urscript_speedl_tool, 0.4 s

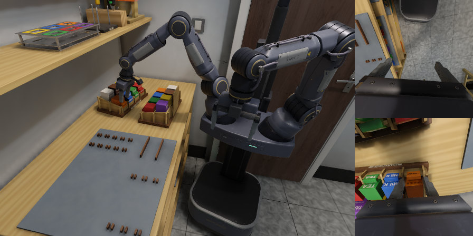R -275 549 978, -20 98 8, -36 0 -93, 48. L 193 387 503, 0 100 0, 90 0 -44, 110. Base. Camera 655, 3 57 82, 100 -5 0

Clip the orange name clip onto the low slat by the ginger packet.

speedl(in_tool([0.085, 0.084, -0.136, -0.01, 0.09, 0.01]), a=5) # right
rq_move(51) # right
speedl(in_tool([0.000, 0.000, 0.000, 0.00, 0.00, 0.00]), a=5) # left
rq_move(0) # left
set_base([0.000, 0.000, 0.000])
